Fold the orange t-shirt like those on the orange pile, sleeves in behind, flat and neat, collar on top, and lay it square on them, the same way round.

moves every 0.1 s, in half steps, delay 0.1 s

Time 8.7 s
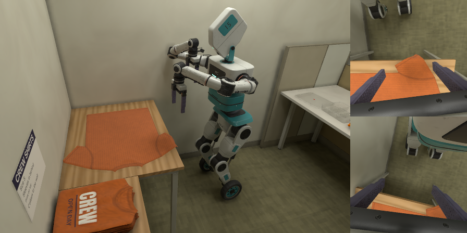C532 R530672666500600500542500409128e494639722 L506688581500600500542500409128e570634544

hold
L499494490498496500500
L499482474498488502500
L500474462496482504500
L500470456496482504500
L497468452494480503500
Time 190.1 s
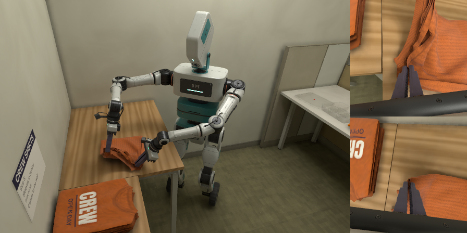C532 R408719504479595477470517594006e412656594 L447745507441580507471470591006e559681523

R501516494502500502500 L516506502500502496500
R501516494 L514506503
R501518494 L514506503502500496500
R501518492502500502500 L516504502502500496500
R503518492 L518504502
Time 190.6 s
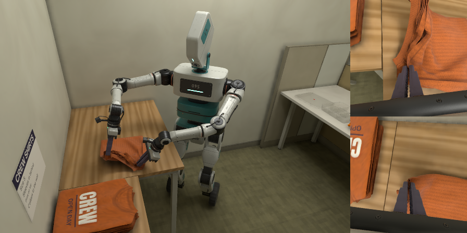C532 R409724502477595478470515594006e413657591 L451745507442581508471470591006e562681521

R505518491502500502500 L518506502500502496500
R505520493502500502500 L518506502501502494500
R505520493502500502500 L518504502
R507520493502500502500 L519506504
R507520493502500502500 L519506504500500496500
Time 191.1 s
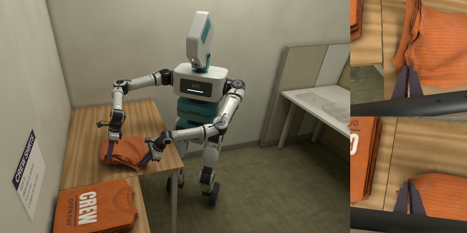C532 R410729500476595481470512595006e416659587 L455745508444582509471470591006e566681519

R507522493502500502500 L518506502501502494500
R507522493502500502500 L518504502
R509520493502500502500 L518504502
R509520493502500502500 L518506502500500496500
R509520493502500502500 L519506504502500496500
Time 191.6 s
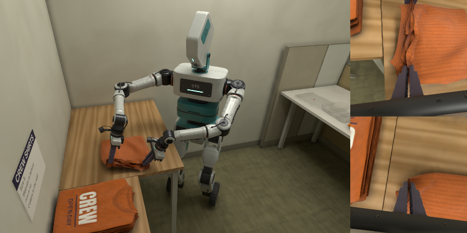C532 R412734498474595483470509595006e418662583 L459745509446583510471471591006e569681518

R510520495e509502485 L519506504502502496500
R512518495502500502500 L518506502502502496500
R512516497504500502500 L516506502
R514518497 L516504502500500496500
R512518497 L516506502499502494500
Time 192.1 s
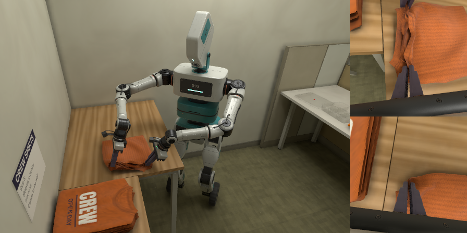C532 R416740497473595486470506595006e421663579 L463745510447584511471470591006e572681517

R510516497502500502500 L516506502
R510516497 L514506503502500496500
R512514497 L514506501
R510512497502500500500 L512504501
hold
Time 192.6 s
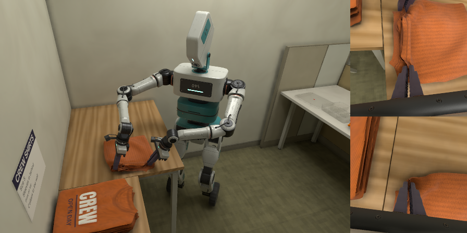C532 R418744496472595487470504595006e423665577 L466745510449585511471471591006e574680516

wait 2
R500502500
L504506500
hold
L504502500
L504498500
L500494502498502496500
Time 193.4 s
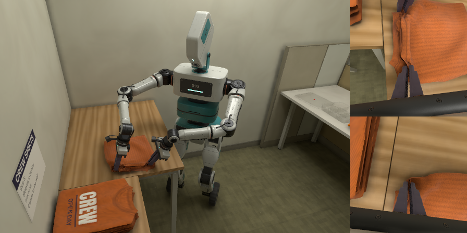C532 R419744496472595487469503595006e423665576 L466745510449585511471471591006e574680516

L495492507495502492500
L491494509493500493500
L489496509493500493505
L491500507493502495500
L492502505496502496519
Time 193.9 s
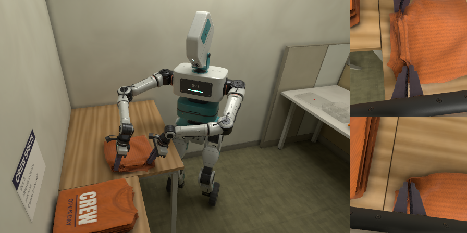C532 R419744496472595488470503595006e423665576 L464744513455589507471477593005e569677516

L496504500496500496500
L498502500496500496534
L498502500496500496500
L496504498496500496513
L496504498496500496500
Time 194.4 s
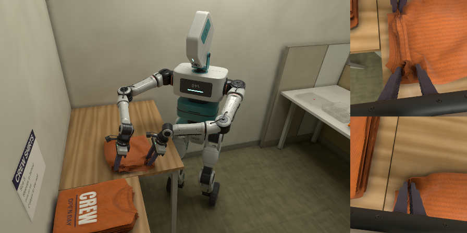C532 R419744496472595488469503595006e423665576 L463744513458591504470482594052e566676517

L496504498496500496511
L498502500496500496500
L498502500
L498502498498502498500
hold
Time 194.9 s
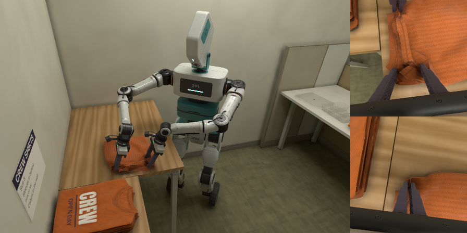C532 R419744496472595488469503595006e423665576 L463745512460592501470486594063e564675518

hold
L500504502
L500506502
L500506500
L500506498
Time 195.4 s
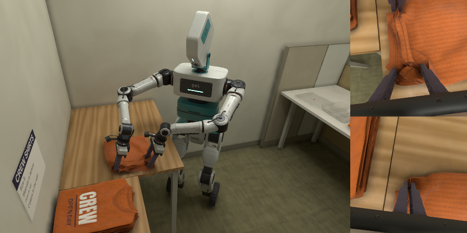C532 R419744496472595488469503595006e423665576 L463746512460592501470487595063e564675518

L500508500
hold
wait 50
L498504502502500500494
L498504504502500500490
L499504506502500502500
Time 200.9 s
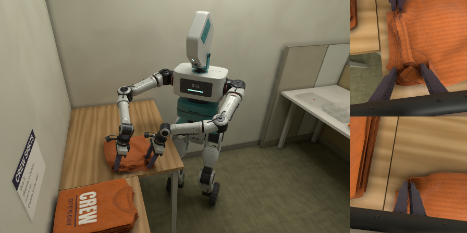C532 R419744496472595487469503595006e423665576 L463746513460592501470486594055e564675518

L499504506504500502493
L499504506
L497504508504500500496
L497504508504500502500
L499502506504500502495
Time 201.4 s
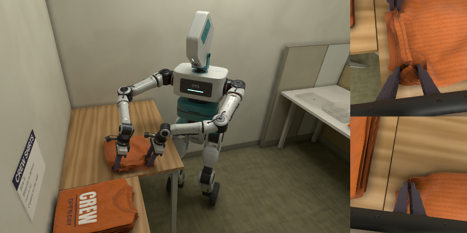C532 R419744496472595487469503595006e423665576 L462746514459591503470484594045e564676518

L499502508504500502500
L499504508506500501495
L499504506506500501500
L498502504506500501496
L499502506506500501500
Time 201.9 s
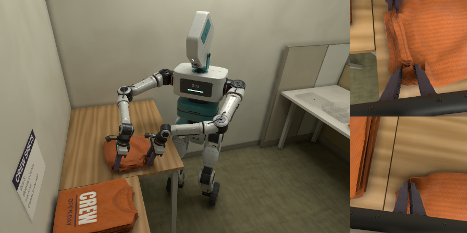C532 R419744496472595488469503595006e423665576 L462746515458590507471479593031e564677519

L499504506506500501495
L499504506506500501500
L499502506508500501495
L499502506508500501500
L499504506510500503494
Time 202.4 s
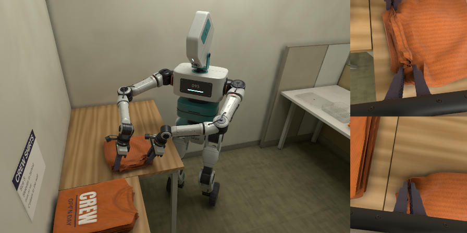C532 R419744496472595488469503595006e423665576 L461746517457589512471473592023e565678519

L499504506512500503500
L498502504512500503495
L497502508515500505500
L499502506515500507493
L500504504513500505493
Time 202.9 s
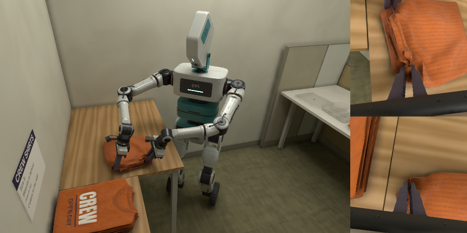C532 R419744496472595488469503595006e423665576 L461746518453585523472461588011e565681520

L500504502508500501494
L500504502504500500494
L500504502500500500495
hold
hold
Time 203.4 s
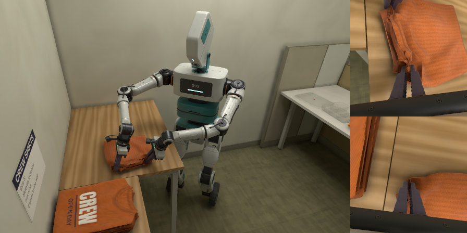C532 R419744496472595488469503595006e423665576 L461746518452584525473458587010e566682520

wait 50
R500496500 L500496502496500496500
R498488500 L502490502489500495500
R498482500498502498500 L502486502485500495500
R498478500 L502482500485500495500
R500476500498500498500 L500478498483500494500
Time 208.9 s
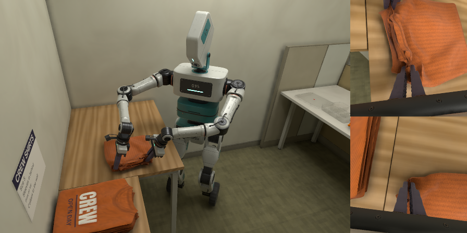C532 R419741496472595487470504595006e422663577 L461744519454587518471467590010e566678518

R500474500 L500476498483500494500
R498472502498500498500 L500472500483502494500
R498470502498500496500 L500472500483502494500
R500468502496500496500 L502470500483500494500
R500464502496500498500 L502466500481500494500
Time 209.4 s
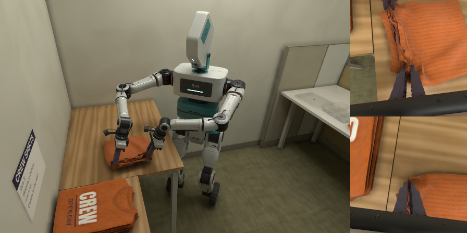C532 R419733496475596485470507595006e420660580 L461736518460591504470483594010e563670517

R500460502496500496500 L502464498481500494500
R500456502496500496500 L502462498481500496500
R498454504496500496500 L504458498480500496500
R500450504493500495500 L504454498479500494500
R501446506491500495500 L504452498479500494500
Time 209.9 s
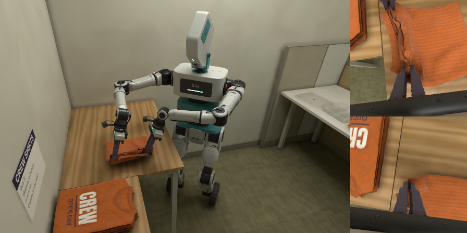C532 R419722497478595480470513595006e417656584 L462726518464592487470502595010e560660517

R501450506493500495500 L504454498479500494500
R500468502 L502472500
L500490500496500498500
hold
hold
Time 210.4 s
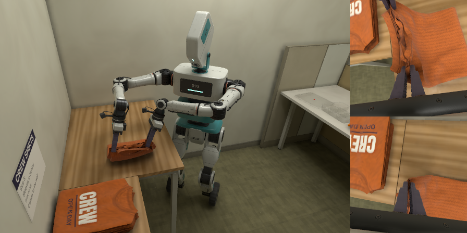C532 R419713498480595477471517594006e415653587 L462718517467591476470514594010e558655518

hold
R500500500
hold
hold
R500500500498500500500
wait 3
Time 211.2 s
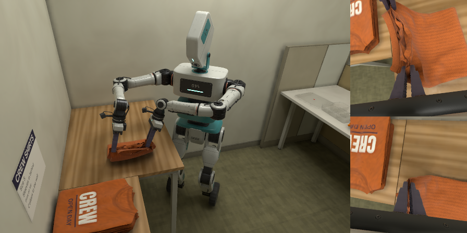C532 R419713498480595476471517594006e415654587 L462718518467591476470514594010e558655518

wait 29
R500476502496500498500 L502478500494500499500
R500454502494500497500 L502458498490500497500
R500444504491500495500 L504448498487500495500
R502446504491500495500e492476519 L506450495489500495500
R504448502491500495500 L506450495489500495500
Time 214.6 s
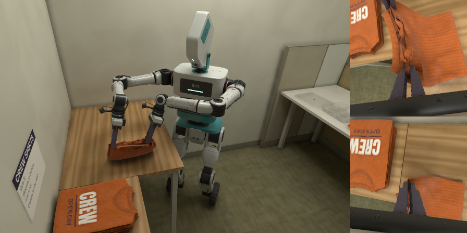C532 R419704499483594471471523593006e413650591 L463709517469590470471521593010e556648519

R506448501491500495500 L508450495487502495500
R504446504489500495500 L508450495487502495500
R504446504489502495500 L508450497487502495500
R508448503489502495500 L510448495487502495500
R508448501489502495500 L512448495487502495500
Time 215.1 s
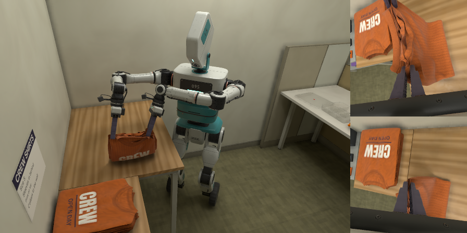C532 R420689499487592463473533591006e412646595 L465695516472587461473532591010e555639521

R508448501491500493500 L512448495487502495500
R508446503491500493500 L512448495487502495500
R511444505487504493500 L515444490487502495500
R517442504487506493500 L521440488487504493500
R520436504487508493500 L527438485485508493500
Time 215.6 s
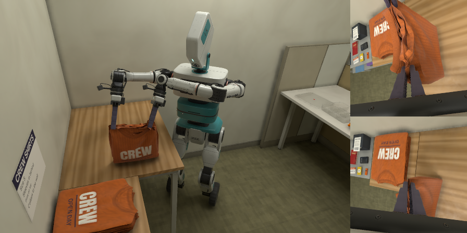C532 R423674500492588454478544587006e411643599 L468680514474584451477544587010e557630523

R525436506487510493500 L530436481485510493500
R529438507485510493500 L534438481485512493500
R531444507485512493500 L536444478487514493500
R531456507487512493500 L536456478487512493500
R533468505489512495500 L536468480489512495500
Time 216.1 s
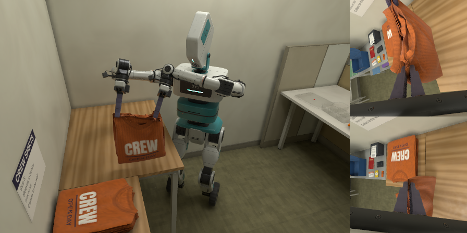C532 R430657502492582443489556582006e411639601 L477664509473578444489556582010e566621521

R531478505492512497500 L534480483491512495500
R532486503494510497500 L532486481492512497500
R532490503494510497500e502490498 L532490481492510497500
R532492503492510497500e502488500 L532492483492510497500
R533492505492512497500 L535492485494512497500
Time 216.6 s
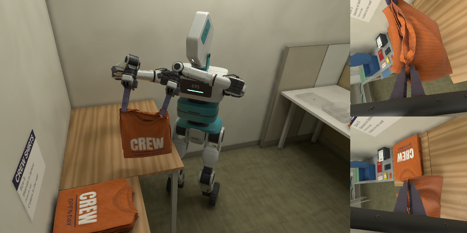C532 R439652503488578438500562578006e411636600 L487659503469574440500563578010e578620517

R535492505494512497500 L534492483494512497500
R536492502494510497500 L534494481494512497500
R536494502494510499500 L534494483494512497500
R537496504494512499500 L534494483494510499500
R537496504496512498500 L534496483494510499500
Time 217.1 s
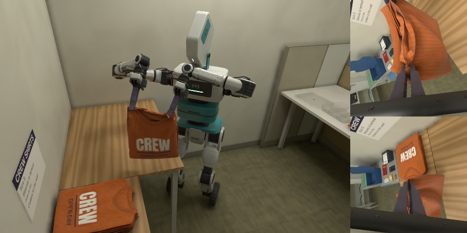C532 R449651504483574434509567573006e414634596 L496657499464571440510567573010e592621514

R539494504496512498500 L534496483494512499500
R539496504496512498500 L534496481496512498500
R540498502496512498500 L536498480496512498500
R542498502498512500500 L536498482496514498500
R543496504498512500500 L536498482498512498500
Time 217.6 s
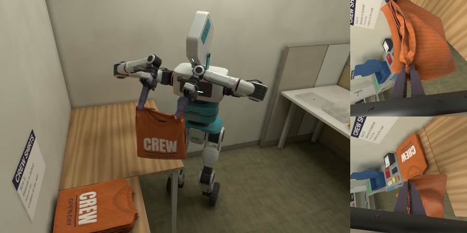C532 R460650505476571434519570569006e419629587 L506656493458568441518571569009e607626513

R541498504498512498500 L534500483500512498500
R524500502 L521500488
hold
hold
L498498502498500498500
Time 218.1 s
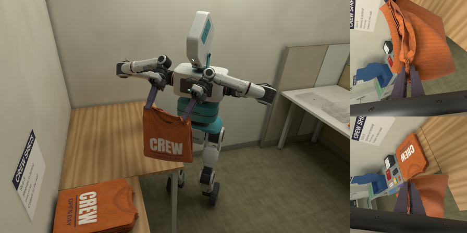C532 R467649506472571435523571567006e423627583 L512656490454569443523571567009e614628513

hold
hold
L500500500
hold
hold
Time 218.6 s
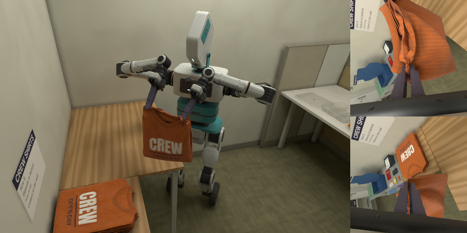C532 R467649506472571435523571567006e423627583 L512656491455568443523571567009e613628513

hold
hold
R500500500500502500500
hold
hold
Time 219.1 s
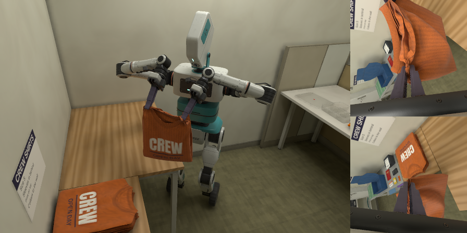C532 R467650505472571435524571567006e423627582 L512656491455568443523571567009e613628513

hold
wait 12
B499500503
B496500512
B492500524
B488500537
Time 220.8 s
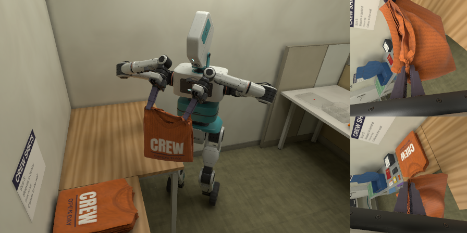C532 R471650504474571434521570568006e425627580 L517656491457569441521571567009e618628517

R504498502 L504498502 B484499548
L504500500 B481499557
B478499564
L502500502500500500500 B476499570
R502498500498498500500 L502498502 B475498574
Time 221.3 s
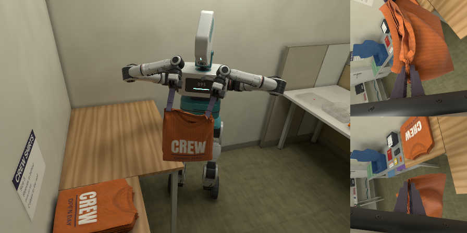C532 R501650501489571430505570571006e439627564 L549656499471569433505571570009e641628547

B475498575
B476498573
B477498569
L500500500500498500500 B479499564
R498500500 L498500500 B482499556
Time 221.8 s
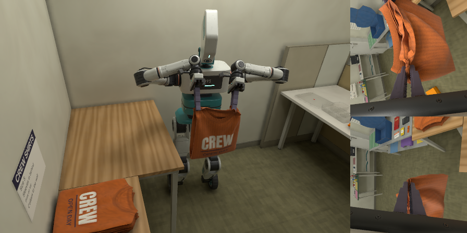C532 R537649507509570430485571569006e460627551 L583656517490568428486571569009e659628589

B485499547
B488499536
L498500498 B492500524
R498500500500500500500 B496500511
R496500498500500500490 L498500496 B502500503
